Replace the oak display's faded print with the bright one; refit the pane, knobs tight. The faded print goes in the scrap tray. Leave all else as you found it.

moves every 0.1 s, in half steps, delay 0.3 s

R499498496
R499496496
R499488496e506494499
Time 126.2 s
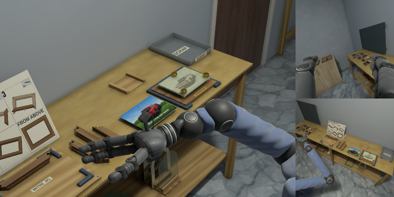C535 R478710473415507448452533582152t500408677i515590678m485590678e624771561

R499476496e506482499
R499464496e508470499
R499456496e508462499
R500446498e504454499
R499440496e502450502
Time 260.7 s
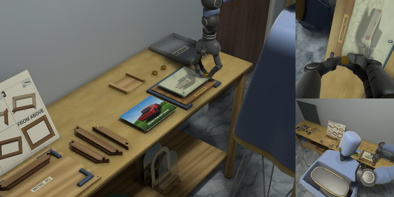C535 R572803736500600500410500543014t500479676i515515678m485514678e657679789

R499496496500400500500
R499496496500400500500e504494499
R500496498500400500500
R500496498502398500500e506494501
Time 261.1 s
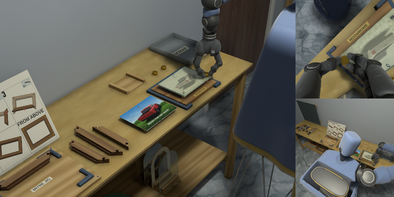C535 R572803736500600500402500482014t500479676i515515678m485514677e657678789

R500496498500400500500
R500496498500400500500e506492499
R502496498500400500500
R501496496502400500500
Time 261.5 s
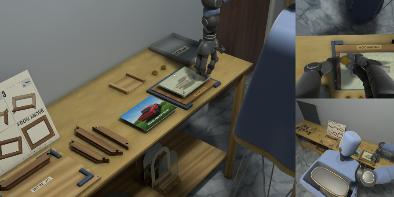C535 R572803736500600500439500421014t500479676i515515678m485514677e657677789

R501496496502400500500e502496500
R502496498500400500500
R502496498500400500500e506496499
R502496498500400500500
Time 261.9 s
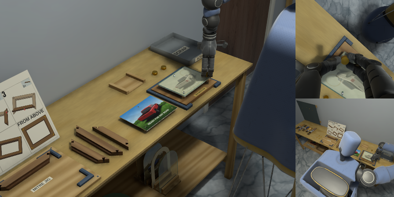C535 R572802736500600500498500400014t500479676i515515678m485514677e657675788

R502496498502400500500e500494498
R502496498502400500500
R502496498500400500500e502496498
R502496498500400500500
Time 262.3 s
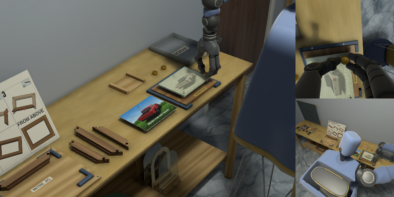C535 R572802736499600499572500430014t500479676i515515678m485514677e656674788

R500496498500398500500e504494499
R500496498500398500500
R500496498500400500500e497492496
R500496500502400500500
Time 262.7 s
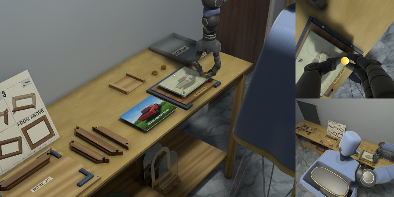C535 R572802736500600499600500495014t500479676i515515678m485514677e656672788

R500496500502400500500
R500496498500400500500e504496499
R500496500500400500500
R500496500500400500500e502492498
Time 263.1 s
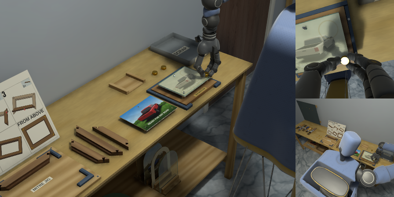C535 R572802736500600499583500556014t500479676i515515678m485514677e655670787

R500496498500400500500
R500496498500410500500
R500496498500444500500
hold
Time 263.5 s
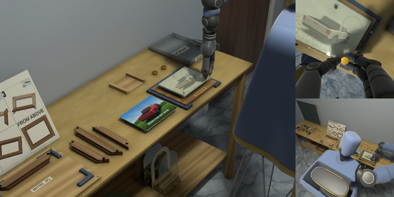C535 R572802736500600500515500599013t500479676i515515678m485514677e654669787

hold
Rt500513495m500492497
Rt500506498i500495498m500496499
R500496498500504500500t500499500i500501500m500501500
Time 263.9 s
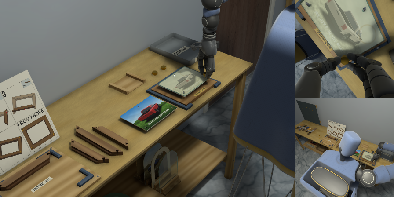C535 R572802736500600499473501596013t500479676i515515678m485514677e654668787

R500496498500506500500t500498500i500502500m500502500
R500496498502514500500t500498500i500503500m500503500e500500500
R500498498502546500500t500497500i500504500m500504500
R499498496500580500500t500495500i500508500m500508500e504508501
R500498498500598500500t500494500m500508500
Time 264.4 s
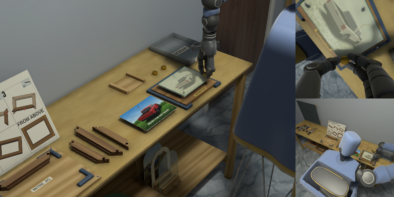C535 R572802736500600499475501597017t500477677i515517678m485516678e654668787

R502496498500600502500t500498500e513508502
R502498498500600502500t500501500
R501498496500600500500i500501500
R499498496500600500500t500502500e509514505
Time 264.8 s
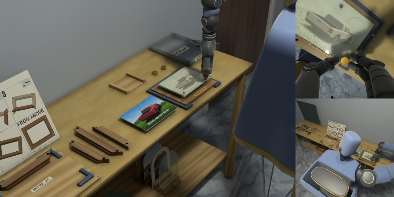C535 R572802736501600500515500599026t500473677i515522678m485521678e654669787

R500498498500600500500
R500496498500600500500e506508501
R502498498500600500500
R499496496502600500500
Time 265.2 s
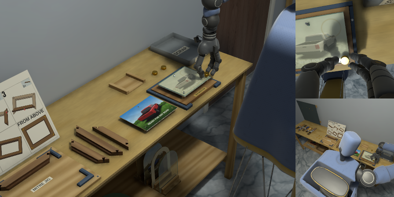C535 R572802736500600499577500564031t500472677i515525678m485525678e655671787

R502498498500600500500e506508501
R499498496500600500500
R500498498500600500500
R499496496500600500500e507512503
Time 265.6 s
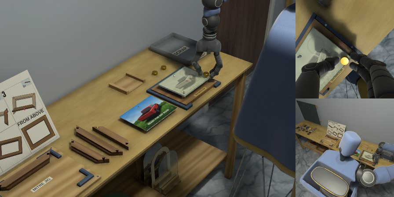C535 R572802736500600500599500487030t500473677i515525678m485525678e656673788

R502496498500600500500
R502496498502600500500e507508503
R502498498500600500500
R499498496500600500500e504508501
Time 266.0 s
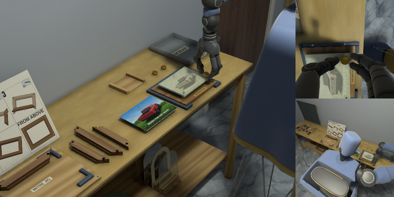C535 R572802736500600499572500431030t500473677i515525678m485525678e656674788

R499498496500600500500
R500498498500600500500e502508500
R502498498500600500500
R500496498500600500500
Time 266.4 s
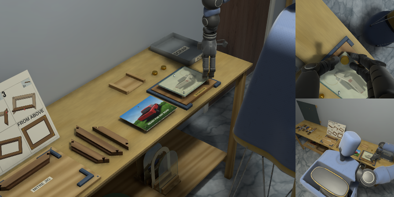C535 R572802736500600500498500400030t500473677i515525678m485525678e657675788

R500496498500600500500e502508500
R500498498500600500500
R499498496500600500500
R501498496500600500500e509510503
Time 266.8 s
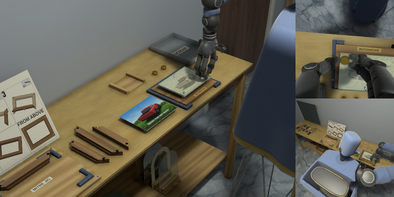C535 R572802736500600500439500420030t500473677i515525678m485525678e657677789

R502496498502580500500
R500496498502544500500
R499498496
hold
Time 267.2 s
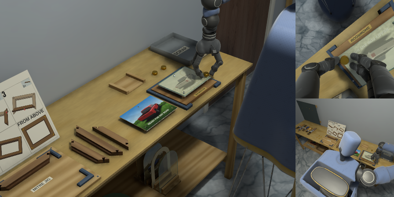C535 R572802736500600500400500490030t500473677i515525678m485525678e657678789

hold
R502496498500498500500t500505500i500495500m500496500
hold
R500498498500498500500t500505500i500495500m500496500
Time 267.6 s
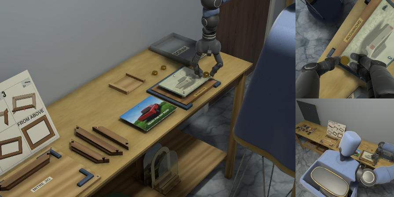C535 R572802736501600500400500510030t500473677i515525678m485525678e656678789

R500498498500496500500t500502500i500495500m500496500
Rt500500499i500495500m500496500
Ri500495500m500496500
R499498496500498500500i500495500m500496500
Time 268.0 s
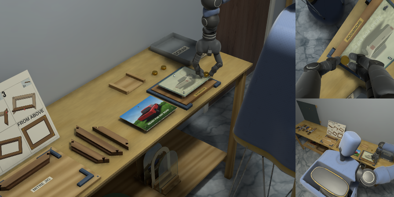C535 R572802736500600500400500509022t500477677i515521678m485522678e657678789

Ri500500499m500496500
R500498498500496500500t500499500m500496500
Rt500501500i500498499m500500499
R502496498t500506499i500493499m500497499
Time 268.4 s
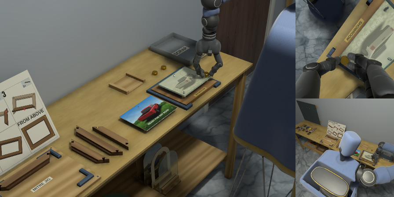C535 R572802736501600500400501506018t500476676i515516679m485517678e657679789

R502496498500492500500t500511497i500490498m500494498
R502496498500458500500i500491497e508496501
R500498498500422500500t500510497i500491497m500492498
R500496498502404500500t500510496i500490496m500492497e502494500
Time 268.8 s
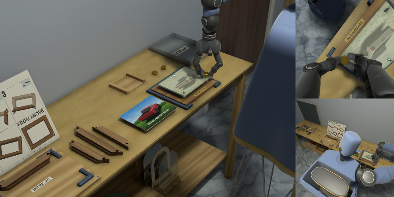C535 R572802736500600500400500504016t500477676i515516678m485516678e657679789

R500496498500400500500t500512496i500489496m500491497
R500498498500400500500t500514495i500487495m500490496e504498499
R500496498500400500500
R500496498500398500500e504494499
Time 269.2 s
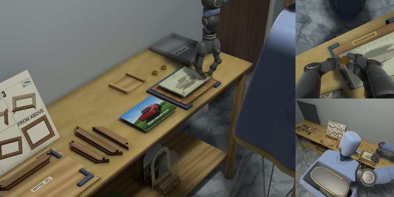C535 R572802736500600500409500459014t500478676i515515678m485515678e657677789

R500496498500398500500
R500496498502400500500e502496500
R500496498502400500500e502496500
R500496498500400500500e506490499
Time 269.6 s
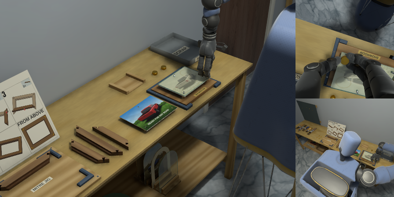C535 R572802736500600500468500405014t500478676i515514678m485515678e657676789

R500496498500400500500
R500496498500400500500
R500496498500400500500e504496499
R500496498500400500500
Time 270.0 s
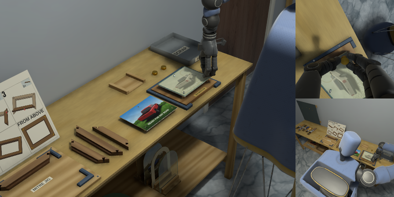C535 R572802736500600500531500405013t500478676i515514678m485515678e656674788

R499496496502400500500
R502496498500400500500e502492498
R502496498500400500500
R500496498500400500500
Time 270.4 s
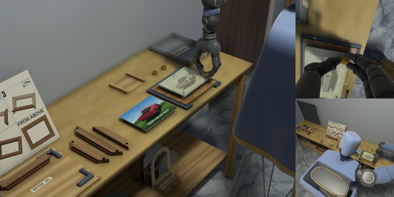C535 R572802736500600499586500449013t500479676i515514678m485515678e656673788

R500496498500400500500e506498501
R500496498500400500500
R501496496500400500500e500494498
R501498496500400500500
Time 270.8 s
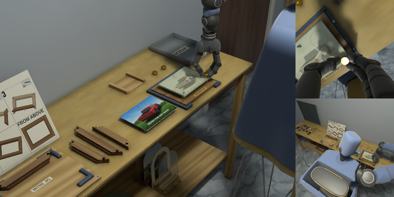C535 R572802736500600499596500528013t500478676i515514678m485515678e655672788

R500496498500400500500e504492499
R500496498500400500500
R500496498500400500500e504492499
R502498498500400500500
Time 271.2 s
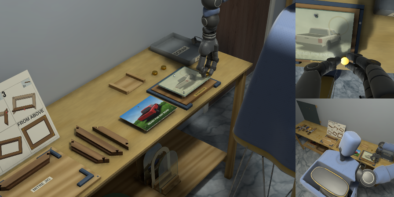C535 R572802736500600499553500585013t500478676i515514678m485515678e655670787

R502496498500418500500
R500492498500456500500
R500488498500486500500
R500486498
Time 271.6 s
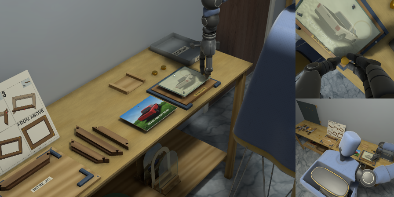C535 R572802736500600500492500600013t500478676i515514678m485515678e654668787

R501488496
hold
hold
hold
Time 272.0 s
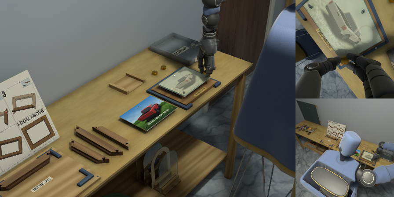C535 R572800736500600500472500596013t500478676i515514678m485515678e655667787

R500482500500524500500e510492498
R503468504500552500500e520486497
R506466511502578500500e531490501
R510474521502594500500e537506504
R513484526500600500500e541510503
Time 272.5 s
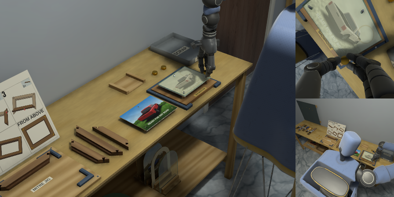C535 R572799736500600499478501598013t500478676i515514678m485515678e655666786

R513492528500602500500e539512503
R513496530500602500500e539516503
R513496530502602500500e540518505
R515498530502602500500e537518504
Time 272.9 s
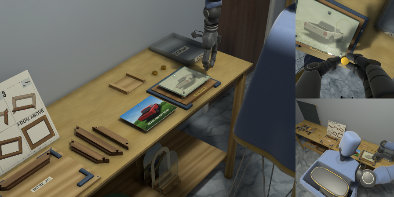C535 R574794740500600499541500591013t500478676i515514678m485515678e662665786

R513498530502602500500e537516504
R513498530500602500500e537516502
R513496530500602500500e539514501
R515496530502602500500e533514500
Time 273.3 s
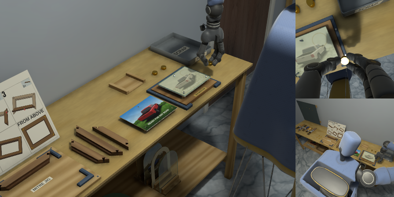C535 R577794747500600499592500540013t500478676i515514678m485515678e669668787

R515500530502602500500e531520501
R513506530502604500500e531524503
R513518528500600500500e525526502
R510546521500576500500e511530504
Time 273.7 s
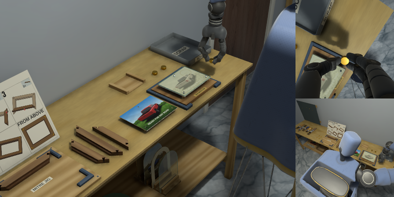C535 R580794754500600499594500467013t500478676i515514678m485515678e676670787

R506572513502550500500e499538508
R503578506502524500500e494540509
R502562500e495534507
R500540498e497522505
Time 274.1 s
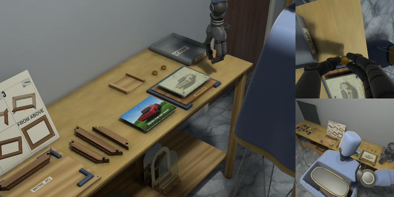C535 R583799760500600499553500415013t500478676i515514678m485515678e680675787

R501522496e498514502
R499508496
hold
hold
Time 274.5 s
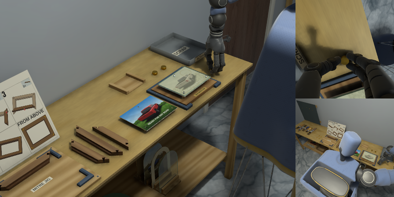C535 R583813761500600500543500410013t500478676i515514678m485515678e677682788

hold
Rt500507498i500494498m500495499
R502498498500498500500t500499500i500499500m500499500
Rt500498500i500501500m500501500
R502494498500498500500t500498500i500503500m500503500
R500472498500498500500t500497500i500504500m500504500
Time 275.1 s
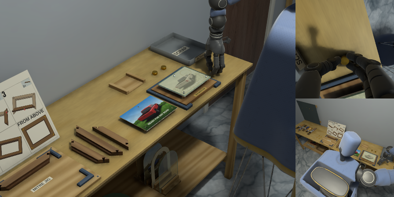C535 R583814761500600500543500410013t500478676i515514678m485515678e677682789

R499444496500498500500t500493500i500513500m500511500
R499416494500496502500t500484500i500520500m500518500e525466492
R494400491505492503500t500478500i500525500m500524500
R472410468521486515500t500475500i500527500m500527500
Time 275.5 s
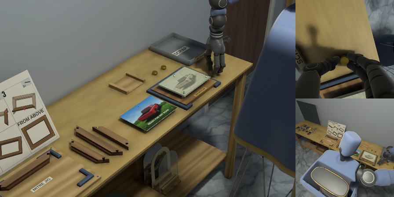C535 R583814761500600500545500411019t500475677i515516678m485517678e678682788

R449434444537480526500t500474500i500527500m500528500
R434456424540476530500t500473500i500528500m500528500e443476502
R425470420533476527500t500474499i500528499m500528499e413472501
R421488421515476514500t500472499i500528499m500527499e400476499
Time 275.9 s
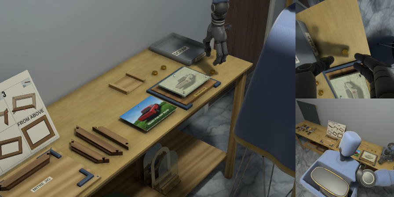C535 R582796760497600503549504413058t500457677i515538678m485537678e681674787

R421500423500474498500t500481500i500519500m500519500
R420512427482474479500i500512500m500512500
R423520430472476466500t500496500i500506500m500507500
R438524446471482464500e394502484
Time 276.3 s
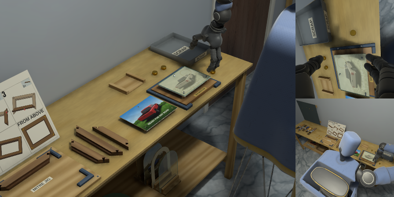C535 R565788744475594525560535428134t500420677i515576679m485576678e662667787

R457526461477488472500i500502500e418506486
R476522478485492482500e454512494
R492518487
R499512494
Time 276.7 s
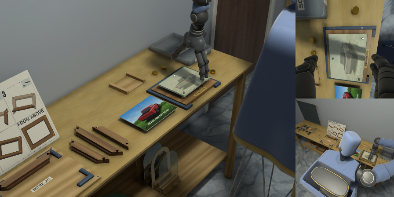C535 R551792732489599509575515435152t500408677i515589678m485590678e636665784

R502508498500500500500
hold
R498500498
hold
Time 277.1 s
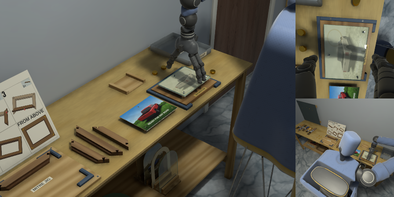C535 R547797727500600500579500438152t500407677i515591678m485591678e629667783

hold
hold
hold
hold
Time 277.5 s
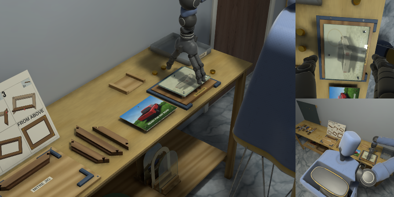C535 R547798727500600500579500438152t500407677i515591678m485591678e628668783

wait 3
R501514496498500498500
R501528496497500496500
R502532498497500496500
R500526498
R502520498
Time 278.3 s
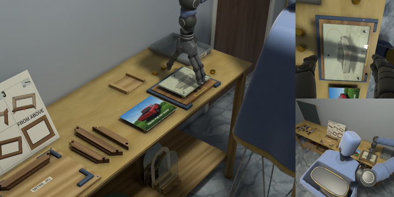C535 R547800727501600499579499438152t500407677i515591678m485591678e628668783

R501516496
R501508496
hold
R500498498
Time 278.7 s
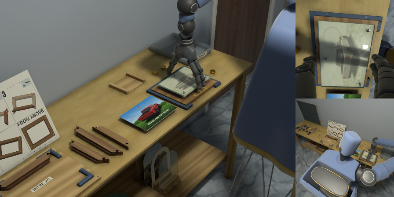C535 R547806727502600498579497438152t500407677i515591678m485591678e626673784

hold
Rt500505500i500496500m500496500
Ri500495500m500495500
Rt500504500
Rt500504499i500496499m500496499
Rt500504500i500496500m500496500
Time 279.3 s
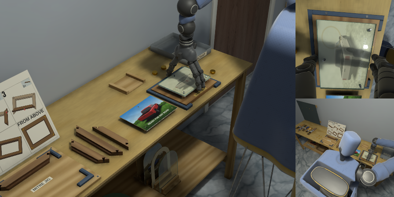C535 R547807727502600498579497438152t500409677i515590678m485590678e626674784

Rt500501500i500496500m500495500
Rt500502502i500498501m500498501
Rt500509503i500494502m500494502
Rt500517504i500490503m500490503
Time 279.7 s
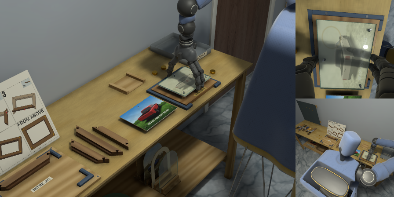C535 R547807727502600498579497438147t500414676i515584678m485584678e626674784

Rt500517504i500488503m500488503
Rt500517504i500487503m500487503
Rm500486503
hold
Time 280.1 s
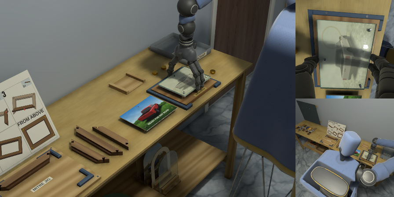C535 R547807727502600498579498438145t500415677i515583678m485583678e626674784

R500496498
R500494498
R500492498
R500492498
R500492498
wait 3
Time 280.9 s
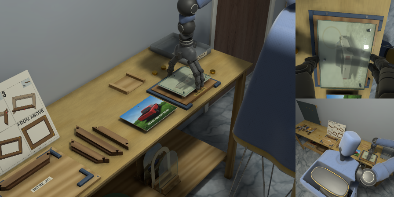C535 R547806727502600498579498438145t500415677i515583678m485582678e626674784

R501492496
R501486496
R502482498
R500474498
R489456498e503476495
